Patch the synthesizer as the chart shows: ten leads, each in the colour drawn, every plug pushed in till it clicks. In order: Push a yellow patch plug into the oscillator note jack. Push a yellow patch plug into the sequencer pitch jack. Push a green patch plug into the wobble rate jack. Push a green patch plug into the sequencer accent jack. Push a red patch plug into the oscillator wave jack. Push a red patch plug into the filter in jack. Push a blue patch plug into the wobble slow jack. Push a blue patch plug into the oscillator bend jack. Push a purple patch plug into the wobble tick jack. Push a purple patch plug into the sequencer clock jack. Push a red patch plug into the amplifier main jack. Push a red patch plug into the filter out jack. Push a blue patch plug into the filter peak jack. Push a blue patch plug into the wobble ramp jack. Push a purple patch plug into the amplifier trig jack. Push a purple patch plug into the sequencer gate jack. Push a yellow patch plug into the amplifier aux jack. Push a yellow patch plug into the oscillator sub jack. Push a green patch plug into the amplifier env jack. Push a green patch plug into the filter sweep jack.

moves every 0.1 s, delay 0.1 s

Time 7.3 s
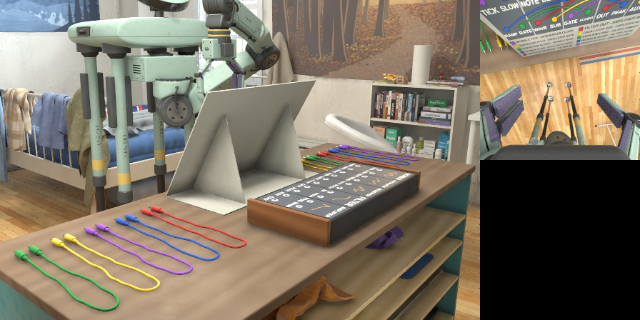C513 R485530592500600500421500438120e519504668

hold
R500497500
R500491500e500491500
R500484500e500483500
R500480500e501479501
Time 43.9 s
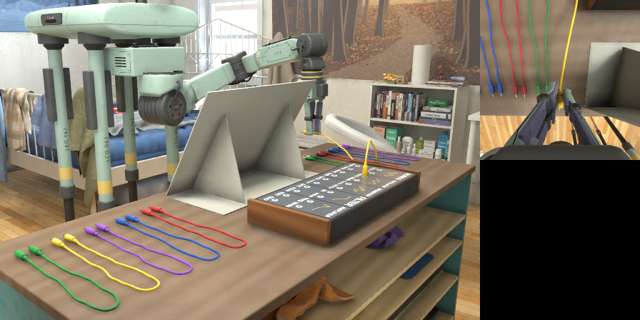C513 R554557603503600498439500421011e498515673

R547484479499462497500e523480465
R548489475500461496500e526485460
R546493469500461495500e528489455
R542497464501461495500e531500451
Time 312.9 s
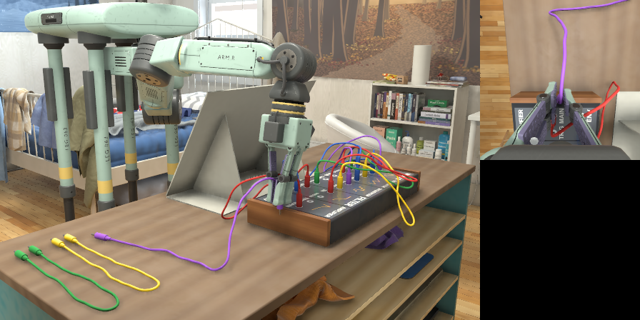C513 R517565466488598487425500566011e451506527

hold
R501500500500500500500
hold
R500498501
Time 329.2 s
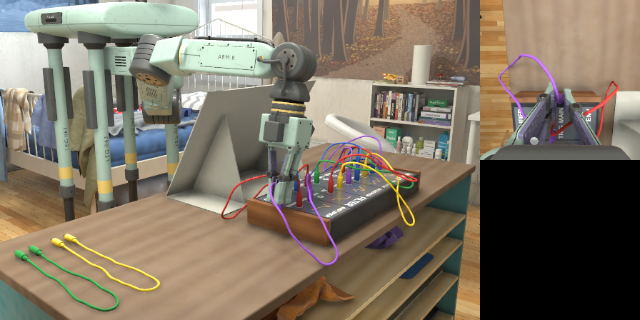C513 R517565466488598487425500566011e451506527

hold
hold
R501498501
R500490500e500502499
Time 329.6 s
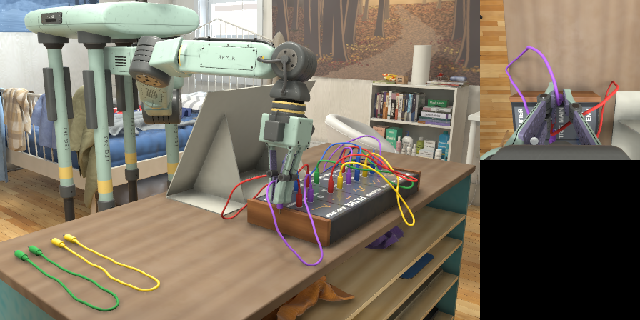C513 R517565466488598487425500566010e450506526

R500478500e501503499
R499462500e505498501
R500451502e511489506
R508446513e514481511
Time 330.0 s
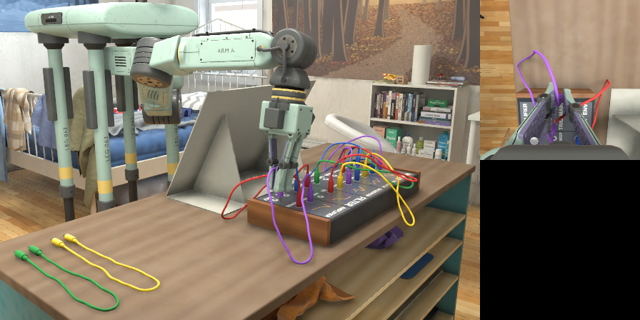C513 R517557466488598487425500566010e451506526

R516454527e513479513
R525472541e508482511
R530489551e505494504
R534499556
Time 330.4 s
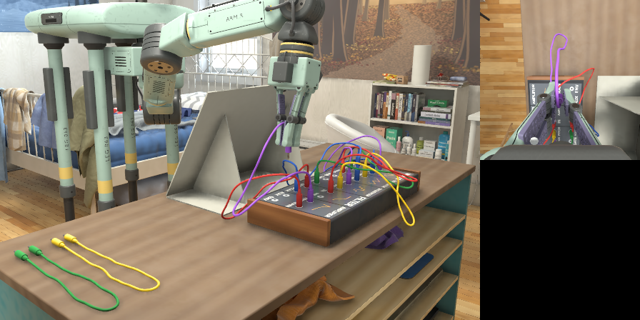C513 R523538476488598486425500566010e455499531

R534501557
R534501556e515495507
R535503558
R532513554e519509500
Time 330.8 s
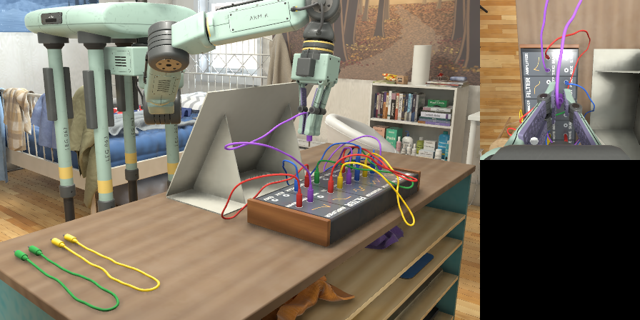C513 R536538498488598486425500566010e459498532

R527526546
R520541533
R512547519
R504542507
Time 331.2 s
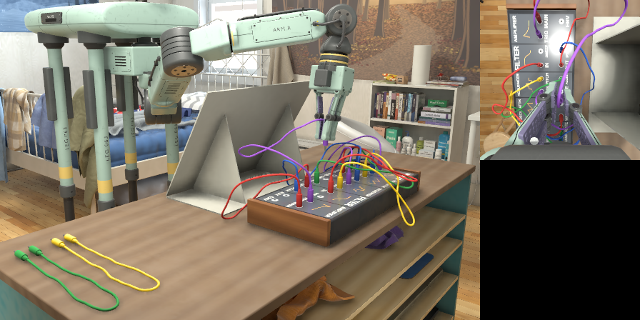C513 R548548517488598486425500566010e466502532

R500529501501500499500e497511494
R499514499
R500504500
hold
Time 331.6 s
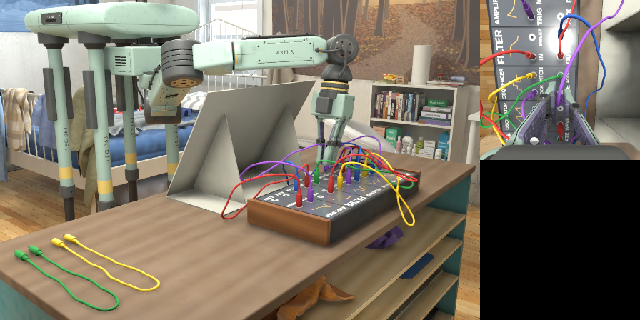C513 R549561519488598487425500566010e466508529

R500500500
hold
hold
hold
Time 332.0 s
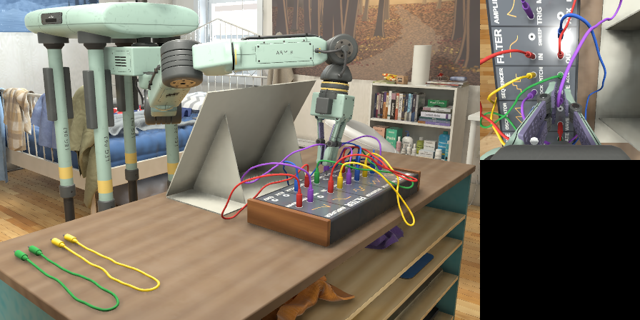C513 R549561519489598487425500566010e466508529

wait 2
R500501500
R499504499
R499507499
R499508500
R500508501
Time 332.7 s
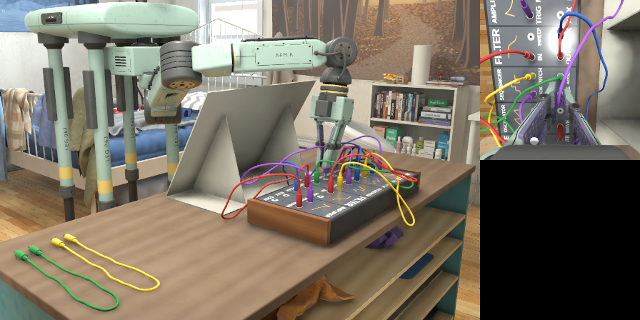C513 R549562519488598487425500566010e465508529

R500508500
R500507500
R500508500
R500508500
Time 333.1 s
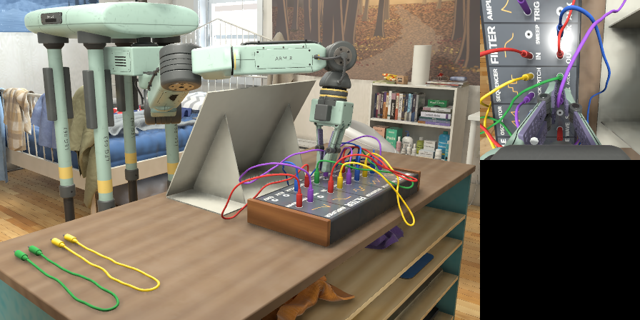C513 R549565519489598487425500566010e465510528

R500508500
R500509499
R500510499
R500510499
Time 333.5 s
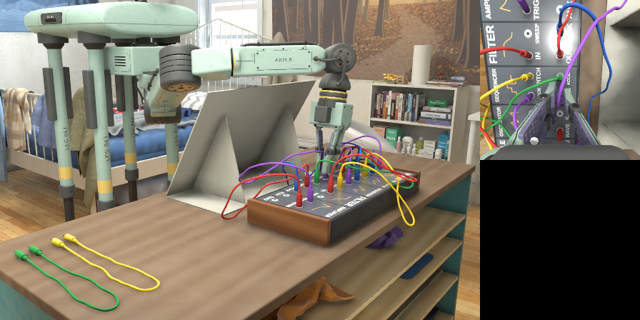C513 R548565519489599487425500566010e465510528

R500511499
R500510499
R500509499
R500510499
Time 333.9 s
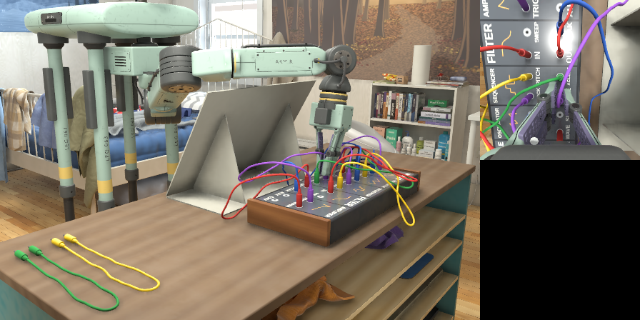C513 R549567519489598487425500566010e465511527

R500511499
hold
hold
R500504499
R500506499500500501519
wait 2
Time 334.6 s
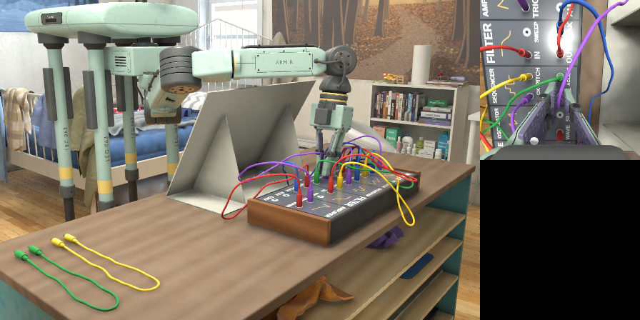C513 R549567519488598487425500566014e465511527

hold
hold
hold
R501499501
R505493506
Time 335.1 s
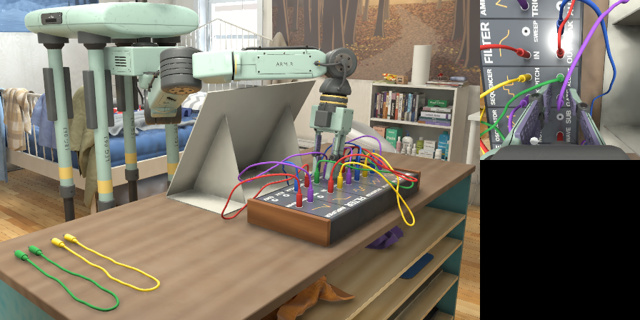C513 R549568519488598487425500566030e465512527

R509483511
R509466510
R504452504e507478512
R500444499e504475513
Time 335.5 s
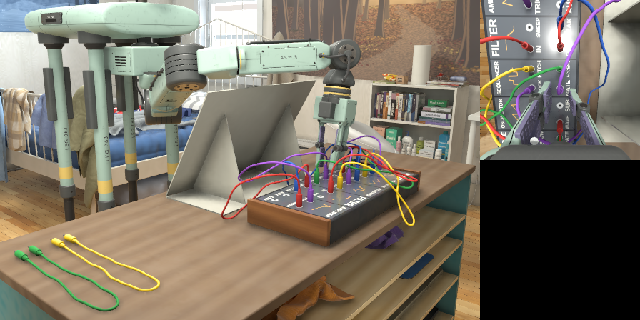C513 R551561522488598487425500566030e468509529

R497445497e503476513
R497455497e503482511
R498469497e503488509
R499485498
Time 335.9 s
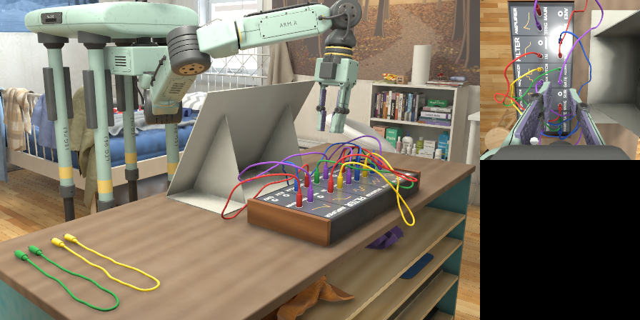C513 R551540522489598487425500566030e470500534

R500495499
hold
hold
R500494500503498495500
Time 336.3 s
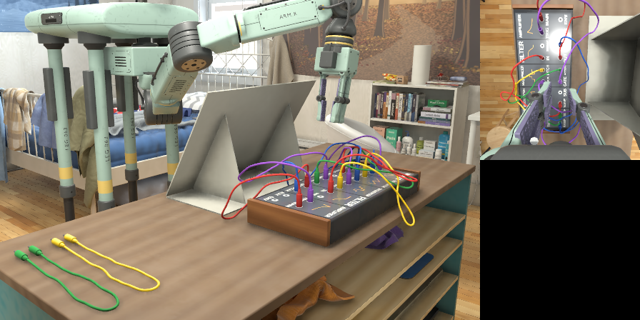C513 R551536521488598487425500566030e470498536

R499487499506495490488
R491480491509490485500
R482478482510486484500
R468484469506483489500e456508485
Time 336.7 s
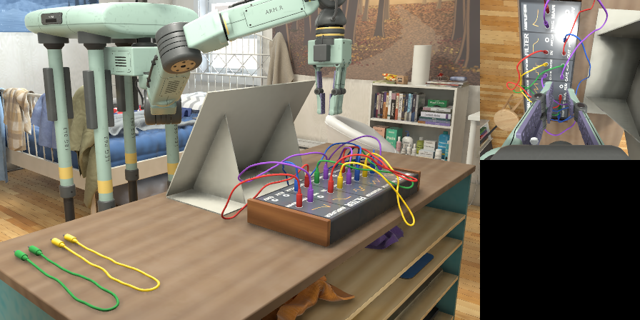C513 R549530519504600495419506559019e464499533

R456494460500481496500e459508488
R451501455497480501500e462507492
R449502453497480502500e466508494
R451501454496481502500e470507496
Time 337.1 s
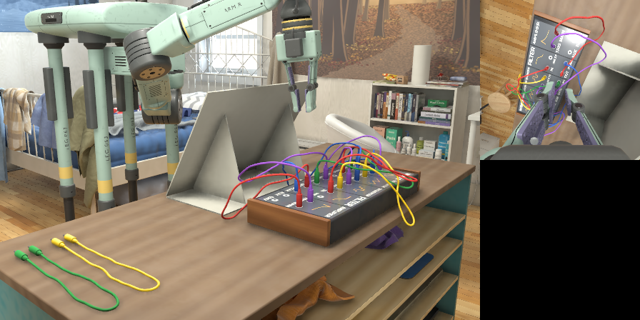C513 R531527503511599498407511535018e447502528

R451501455496481502500e472507497
R450502456496481502500e473506498
R449503457496481502500e474506499
R447505458497481502500e474508500
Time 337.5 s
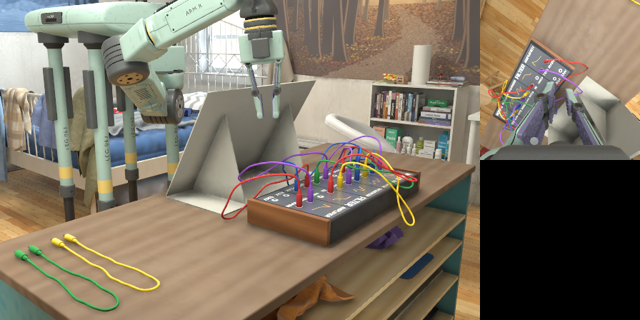C513 R510528484510599496401510508018e434505526

R445508461497480502500e474509500
R442512466498480503500e472510501
R442514471498481503500e471511502
R439517475499481503500e468512503
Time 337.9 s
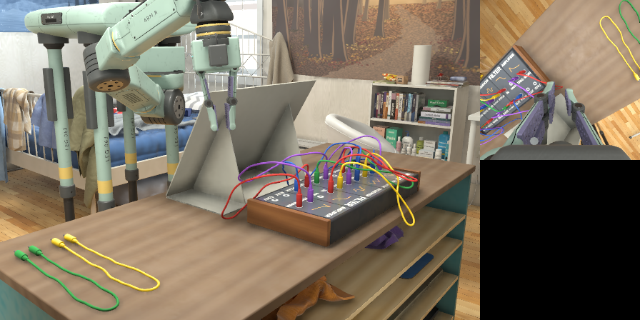C513 R487531469508600495402507480018e423509526

R440520479499481503500e468513505
R440523484500481503500e466507510
R440525488501482503500e466503513
R438526491501482504500
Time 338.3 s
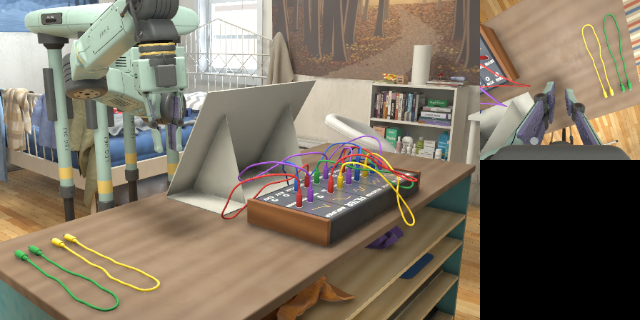C513 R463540461506600497411504455018e410514529

R438527491501482504500
R439528491501482503500e472506513
R440529491501483503500e474504514
R450534494501486503500e478510511
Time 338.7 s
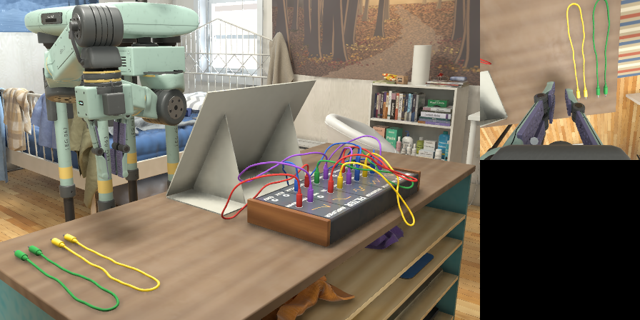C513 R437551458502600499425501434018e397517534

R466538496501490502500e483518506
R481537497500494502500
R492527498
R499515500
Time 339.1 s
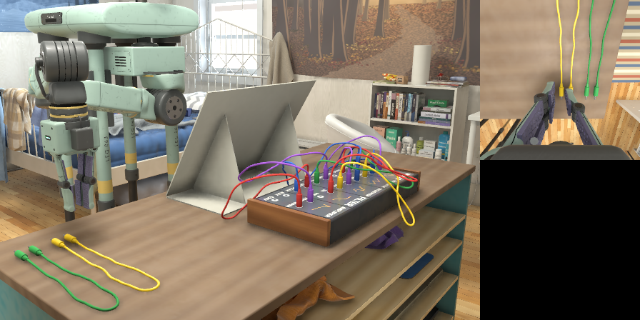C513 R425566456499600500434500425018e390522537

R500505500500500500500
hold
hold
R501500500
hold
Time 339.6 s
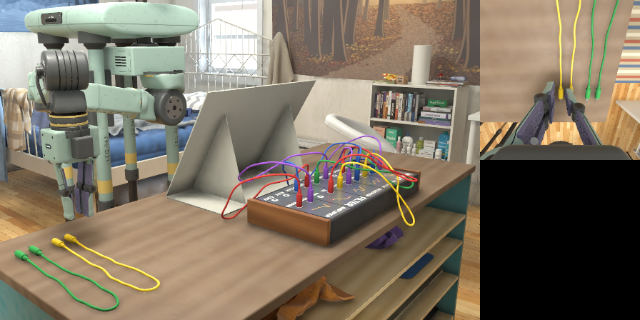C513 R424568456499600500434500425018e389525537

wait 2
R497507502
R494515504
R492521506500500499500
R493523505e488510508
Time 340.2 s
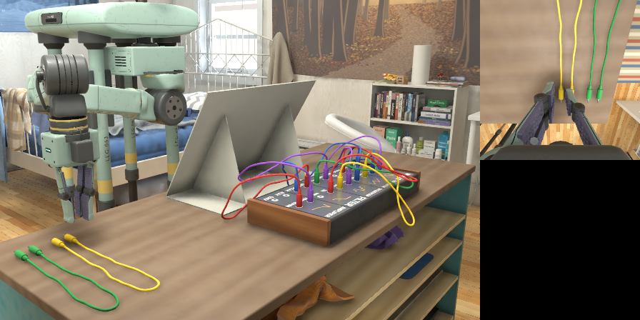C513 R424571457499600500434500425018e387526538

R495523504
R497521502
R500515501
R500508500500500500492
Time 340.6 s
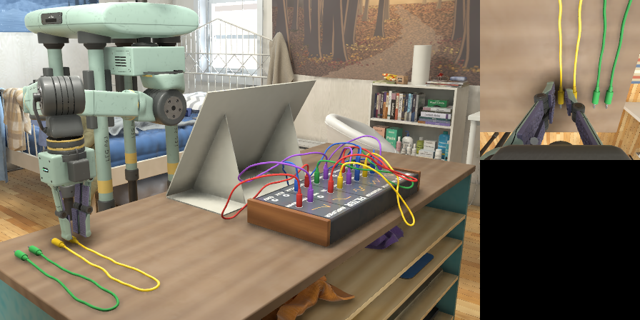C513 R421580458500600500434500425018e384531540

R499503499
hold
hold
hold
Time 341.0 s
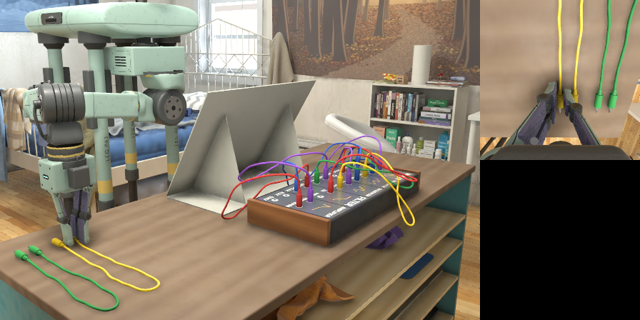C513 R421582458500600500434500425011e383532540

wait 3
R500498500
R500489500
R500476500500502500500
R500458500499509499500e504478501
R503446500498518499500e507472500
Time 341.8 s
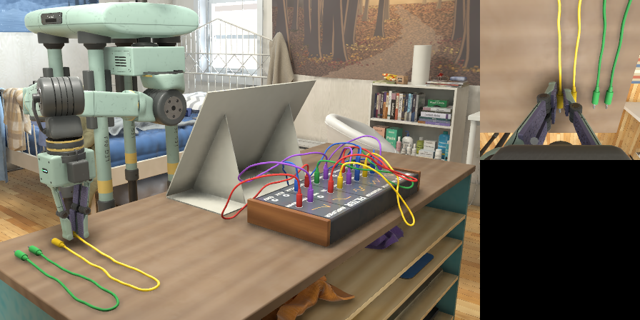C513 R421577458500600500433500425011e384530540

R516442500497527499500e512468499
R533447501497533499500e518470496
R552466501497534499500e523477492
R564484501497533500500e529485486
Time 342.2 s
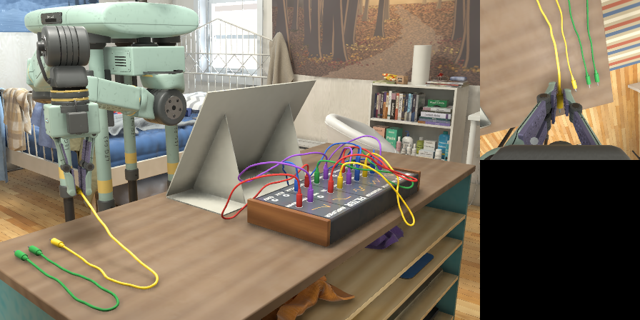C513 R427555458501600496412499452011e388518539

R571495501497531500500e533489484
R574496501496531500500e538489483
R571496502496531500500e542490483
R571496502496531500500e548492483
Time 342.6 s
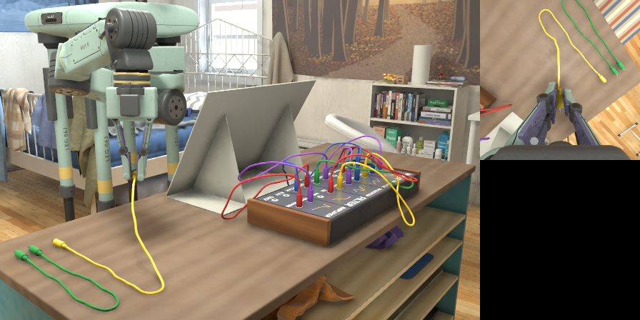C513 R455551459498600491400498495011e402512533

R571495502496530500500e553492485
R571495502496530500500e559492488
R569495502496529500500e562494491
R563496502496527500500e561497494
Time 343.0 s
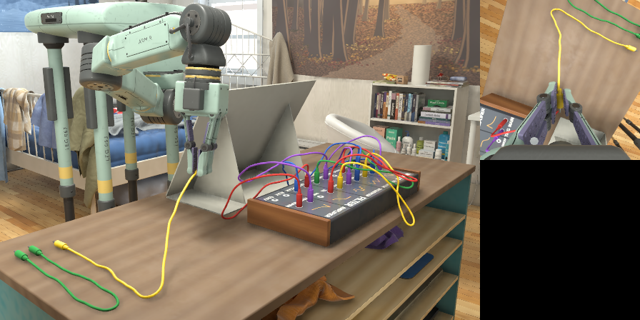C513 R484549459493599488407498537011e424509526

R550497501497521500500e550499498
R534498501497515500500
R518499500498508499500
hold
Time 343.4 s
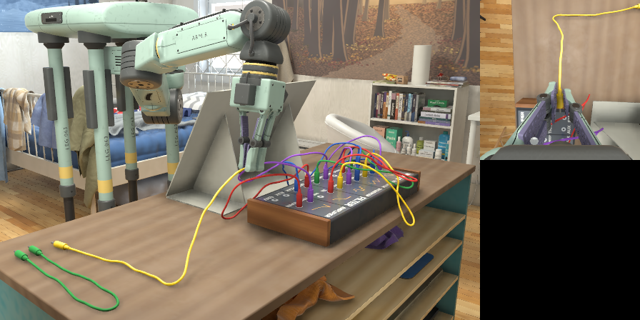C513 R505547460488599487423499564011e445508525

hold
hold
R500500500500500500500
R502503500
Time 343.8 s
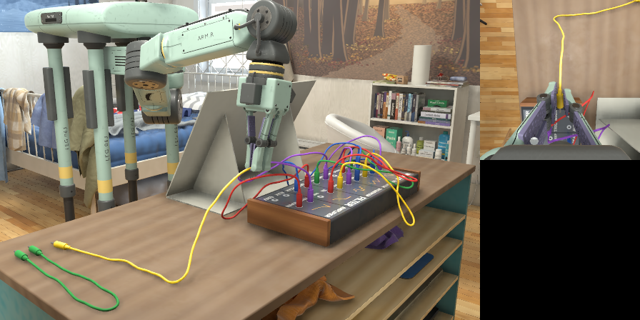C513 R506547460489598487425500566011e446508525

R505509501500499500500e502498501
R510518501500498501500e506495503
R513526501500498501500e508493504
R513532501e509492504
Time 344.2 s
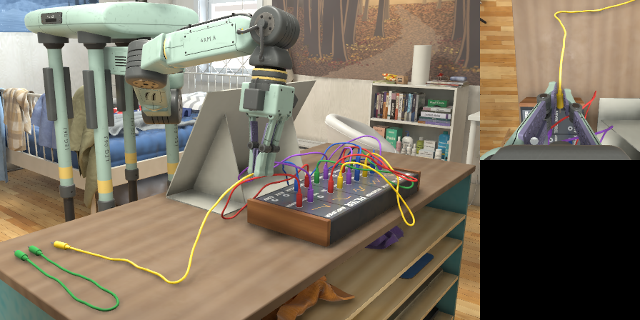C513 R508551460488598487424500565011e447507525

R509535500e507492504
R505533499e506492505
R501529499499501499500e504493503
R498522498499502499500e502494503
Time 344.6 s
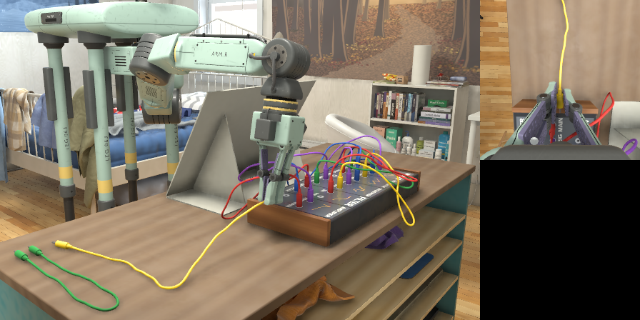C513 R513565460488598487423499564011e451505527

R498514499e503495502
R499506499
hold
hold
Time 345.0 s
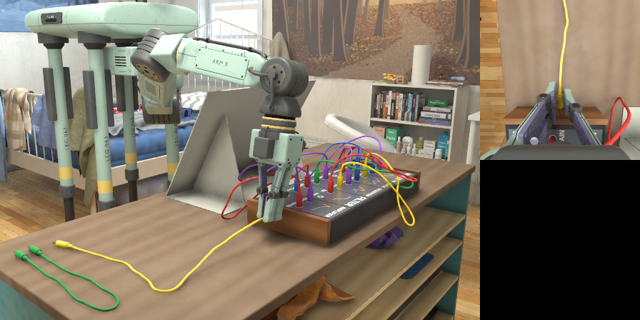C513 R512571460488598486425500566011e452503528

hold
R502499502
R504499505501501500500
R505496505e500504498
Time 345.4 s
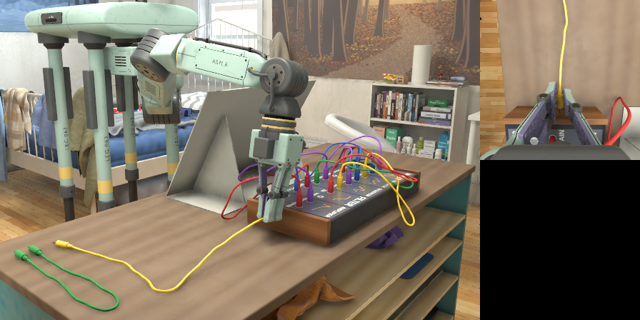C513 R512571460488598486425500566011e452503528

R503494503e498505498
R503492504e498503498
R504491504e499502499
R505491505e499501499
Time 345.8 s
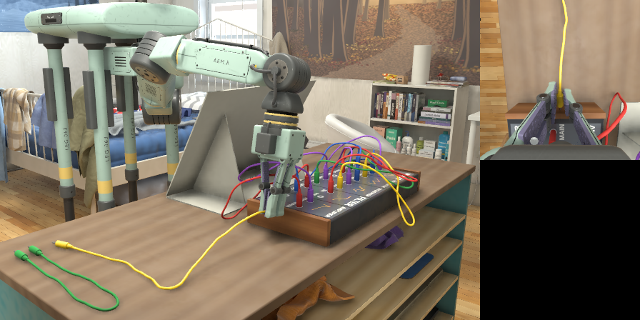C513 R513569461488598487425500567012e452504528

R505492506e500501499
R506493507e500501499
R507494507e500503499
R507496507e500503499
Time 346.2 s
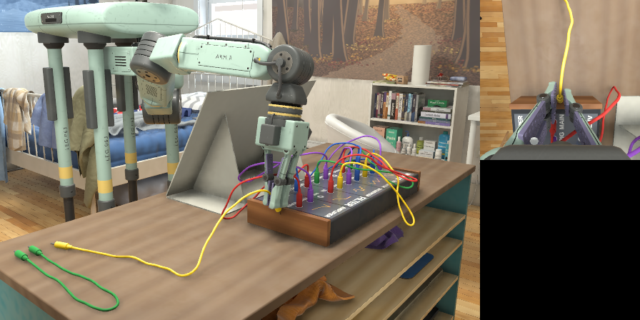C513 R515566463488598487425500566012e451504527

R506498507501500500494e500504499
R504499505500500500494e499504498
R502499502500500500494e498505498
hold
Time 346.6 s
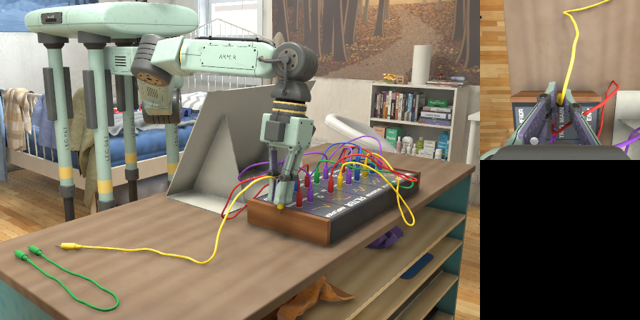C513 R517565466488598487425500566011e451506527

R500498500
R500489500e500501500
R500476500e501501500
R499458500e506496502
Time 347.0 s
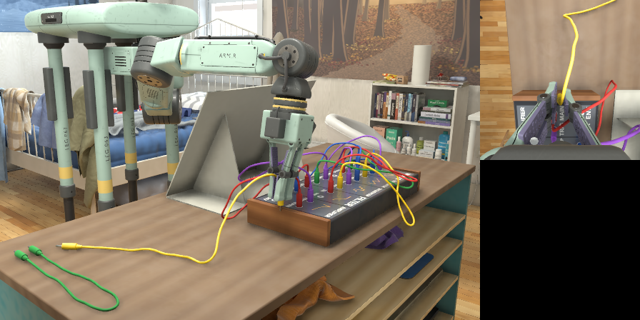C513 R517562466488598487425500566010e451506526

R500446503e510487508
R504447519500500500500e505478511
R509458538e496480510
R511484552e484489504
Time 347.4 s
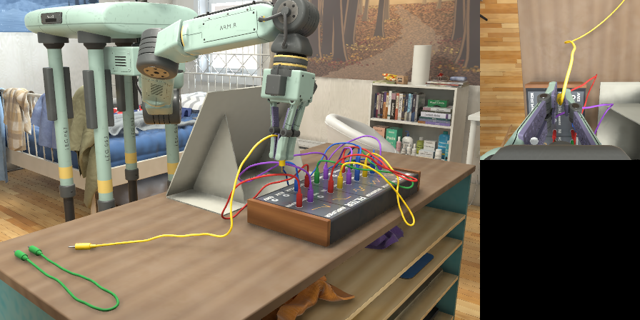C513 R518542470489599487425500566010e453502529

R512512554e479505496
R508538539e482520488
R504551519e488526486
R501547506
